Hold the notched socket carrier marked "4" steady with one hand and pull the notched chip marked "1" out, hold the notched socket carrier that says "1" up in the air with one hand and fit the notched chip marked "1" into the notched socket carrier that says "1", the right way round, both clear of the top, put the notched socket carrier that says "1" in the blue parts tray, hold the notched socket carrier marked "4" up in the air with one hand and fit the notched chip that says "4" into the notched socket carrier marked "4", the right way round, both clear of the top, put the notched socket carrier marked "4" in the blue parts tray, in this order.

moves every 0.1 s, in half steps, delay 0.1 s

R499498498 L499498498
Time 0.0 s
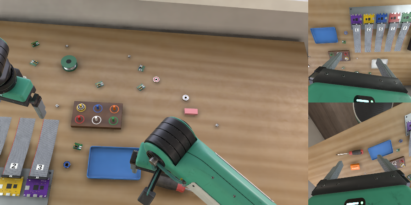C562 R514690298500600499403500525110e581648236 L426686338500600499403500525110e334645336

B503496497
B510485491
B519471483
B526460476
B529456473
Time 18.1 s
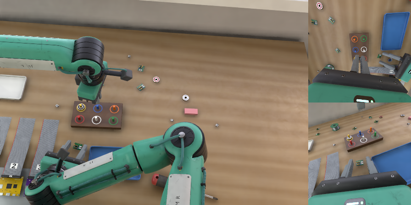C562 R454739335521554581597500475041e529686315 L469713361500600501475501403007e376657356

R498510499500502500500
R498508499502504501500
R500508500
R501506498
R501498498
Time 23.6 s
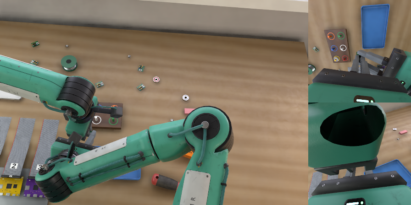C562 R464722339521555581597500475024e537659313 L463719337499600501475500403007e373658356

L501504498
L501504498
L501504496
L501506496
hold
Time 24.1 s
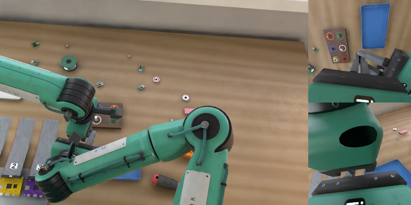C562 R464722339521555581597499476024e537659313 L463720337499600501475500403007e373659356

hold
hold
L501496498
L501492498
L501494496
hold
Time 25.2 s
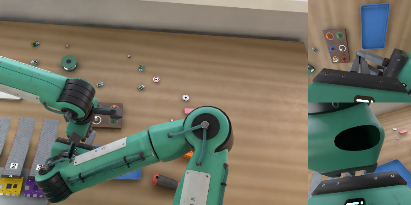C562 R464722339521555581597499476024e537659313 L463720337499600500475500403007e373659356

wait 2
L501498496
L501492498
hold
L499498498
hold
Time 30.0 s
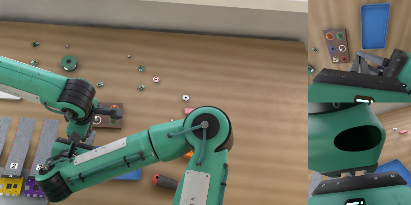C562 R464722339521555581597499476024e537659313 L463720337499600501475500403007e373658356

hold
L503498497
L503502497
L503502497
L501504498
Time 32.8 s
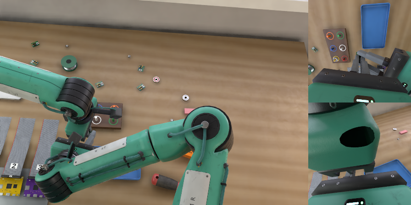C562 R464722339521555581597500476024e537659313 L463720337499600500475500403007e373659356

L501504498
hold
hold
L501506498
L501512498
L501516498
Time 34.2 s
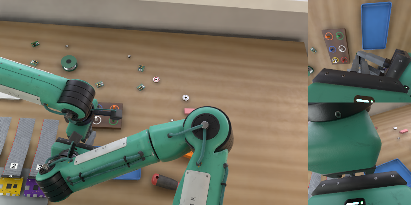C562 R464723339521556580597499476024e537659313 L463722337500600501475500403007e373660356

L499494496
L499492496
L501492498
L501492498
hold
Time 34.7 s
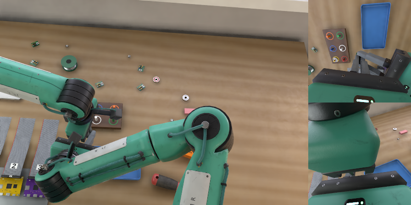C562 R464721339521555581597500476024e537658313 L463720337499600501475500403007e373659356

hold
hold
L501496498500500500510
L501496498500500500508
hold
hold
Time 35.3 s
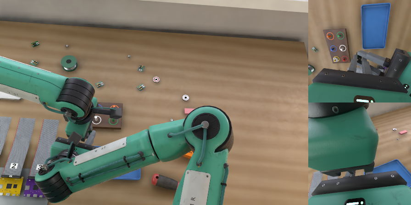C562 R464721339521555581597500475024e537658313 L463720337500600501475501403015e373659356

L501496496
L501492496
L502486501
L504484509
L506482523
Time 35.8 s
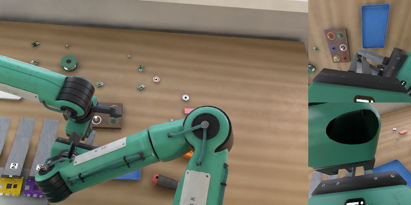C562 R464721339521555581597500475024e537658313 L463718338499600500475500403015e373658356

L510482538e502490499
L512486543
L510490536
R502496494 L510496530502494501500
R499496489 L511498534502482501500
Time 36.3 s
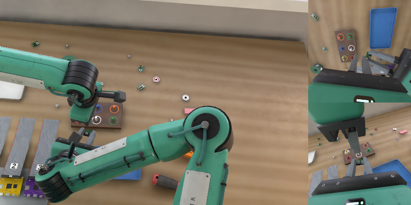C562 R464721339521555581597500475024e537659313 L466715349499600501478501402015e374657356

R500498477e494492500 L517502555500464500505
R504500466e486474498 L529506588500446500500
R512502460e483460495 L537512609500434500500
R518506459e485456494 L540514618502430499500
R526510462e496466493 L540518618502430499500
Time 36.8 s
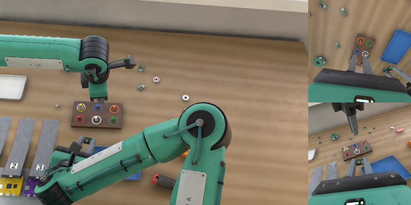C562 R466722331521554581597500476024e533651312 L473718371499600500524500403020e382658358

R527514466e506488495 L540520614502430499500
R529518471 L542524614502430499500
R531522474 L543528617502428499500
R530526477 L542536612502428499500
R527530481 L541542610504428499500
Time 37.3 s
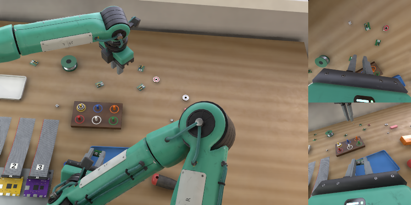C562 R473728324520555581597500476024e535652312 L484725401500600499577499436020e401664359

R520530487 L535548594504432499500
R514530489 L528554575502436499500
R506524493 L519550549502448499500
R504516495 L509540526504464499500
R501506496 L504522507504480499500
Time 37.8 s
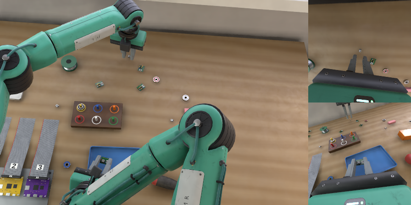C562 R476735322521555581597500475024e535656313 L490739419500600500599500483020e420673357

R499502498 L500508500
hold
hold
R501498498
R501500498
R501504498
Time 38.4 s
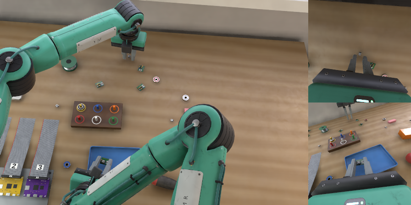C562 R476735322521555581597500475024e535657313 L491739419500600501599500485020e420674357

R501510498
R501510498
R501510498
R501510498
R501512498
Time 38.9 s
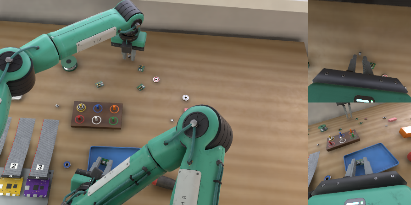C562 R476738322521555581597500476024e535659313 L491739419500600501599500484020e420674357

R499510498
hold
R501502498
R501504498
R501504496
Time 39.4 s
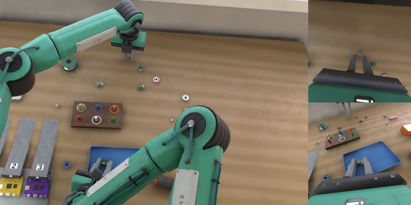C562 R476740322521554581597500475024e534660314 L491739419500600501599500484020e420674357

R501498498
hold
hold
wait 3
R501498496500500500515
R501494498
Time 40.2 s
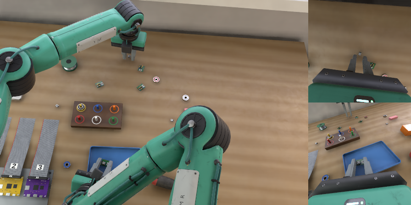C562 R476740322521555581597500476024e534660313 L491739419500600501599500484020e420674357

R501478502500492500500
R506462516500480500500
R514448552500464500500
R524440588500452500500
R531446613502444501500
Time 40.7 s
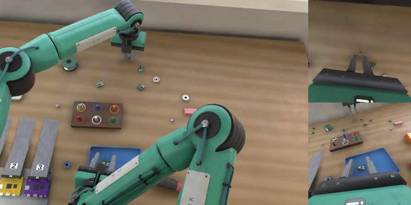C562 R479730333502555583600499498039e550644305 L490739419500600501599500484020e420674357

R532462620501442502503e623442413
R532474626499442502500e602468423
R533482629500444500500e577492443
R533490629500444500500
R533496629500442500500
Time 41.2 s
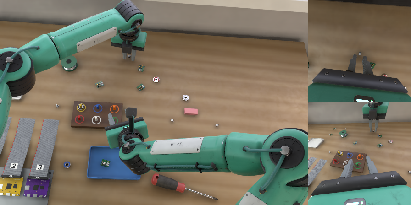C562 R487724365461555574588500547042e573637288 L491739419500600501599500485020e420674357

R535504629502442501500
R536510627502444501500
R534518618500448500500
R531524609500450500500
R524530590500456500500
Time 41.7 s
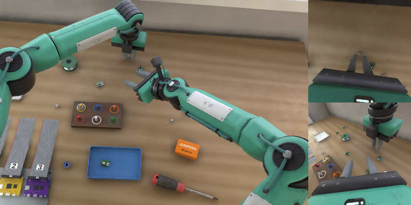C562 R496727394433555550560500580042e572656296 L491739419500600501599500484020e420674357

R520536575502460501500e426600562
R513536556502464501500e413592556
R505532533502474501500
R502526513500484500500
R501512502500492500500
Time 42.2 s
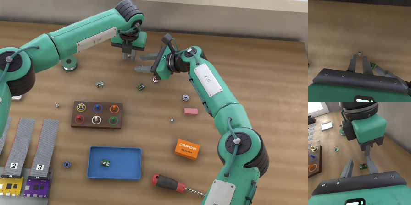C562 R500737410420554526531500595042e556675307 L491740419500600501599500484020e420674357

hold
R499498498
hold
hold
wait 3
L499498498
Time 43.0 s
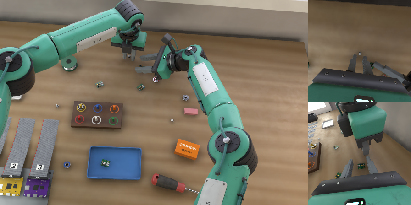C562 R500738410420554525530500595042e555677308 L491739419500600501599500484020e420674357

L499500502500502500500
L501504504500504500500
L501506504500506500500
L499506502
L500508500
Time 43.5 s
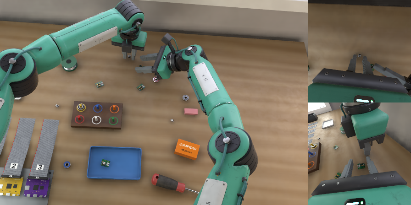C562 R500738410420554525530500595042e555677308 L491741420500600500598500481020e422675357

L499508498
L499508496
L499504498
L499502498
L499498498
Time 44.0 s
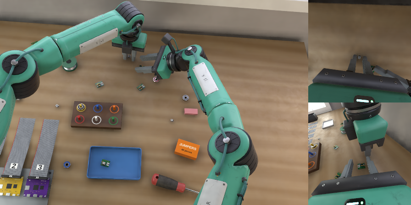C562 R500737410420554525530500595042e555677308 L491742420501600500598500481020e422676357

hold
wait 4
L497494497
L497490497500502500500
hold
hold
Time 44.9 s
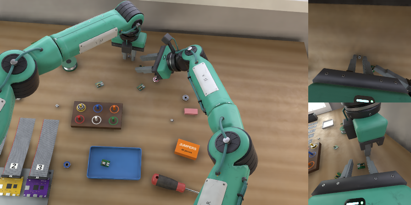C562 R500738410420554525530500595042e555677308 L491742421500600500598500481020e422676357

hold
L499498498500500500480
hold
hold
hold
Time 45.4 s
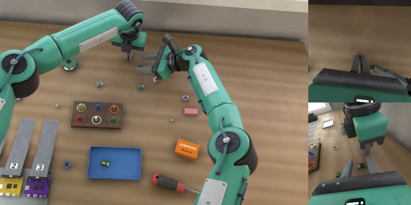C562 R500738410420554525530500595042e555677308 L491741421500600500598500480007e422676357

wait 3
L497498495
hold
L497496497
hold
hold
L499498496
L497496497
L489484501
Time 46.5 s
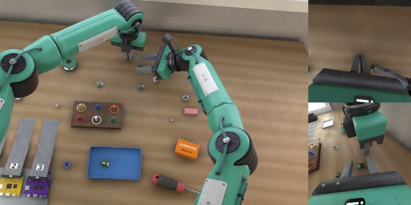C562 R500738410420554525530500595042e555677308 L490741420500600500598500480007e421676357

L480466505
L467434492500506500500
L454410472500516500500
L451402446500528500500
L457412427499538502500
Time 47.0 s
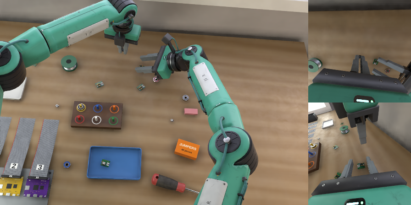C562 R500738410420554525530500595042e555677308 L483727418500600501596500473007e406665359

L466430423499540502500
L475444430498538501500
L484464449498528501500
L491478466498518501500
L497490482
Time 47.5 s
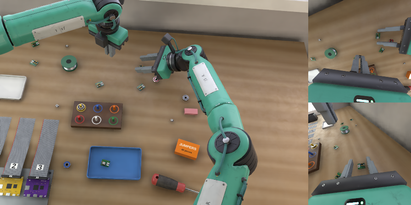C562 R500738410420554525530500595042e555677308 L475712402500600501584501446007e392658358

L500496492500504500500
hold
L499498498500500500500
hold
R501502496 L501498498
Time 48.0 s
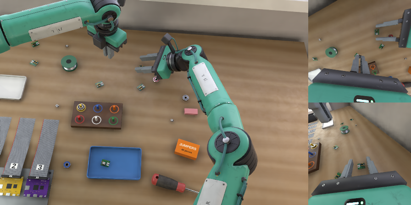C562 R500738410420554525530500595042e555677308 L475712401500600500583500444007e392658358

R501506496500498500500
R499510498
R499510498
R499510496500498500500
R501506496
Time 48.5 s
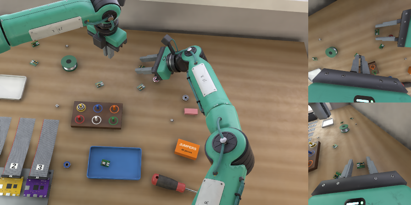C562 R500740410420554524529500596042e553679309 L475712401500600500583500444007e392658358

R499504498
R499502496
R499502496
R501502496
R499504496
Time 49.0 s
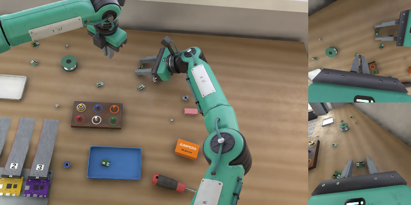C562 R500742410419554523528500596042e552681309 L475712401500600500583500444007e392658358

hold
R499498496
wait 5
R499498498
hold
R499498498502500501500
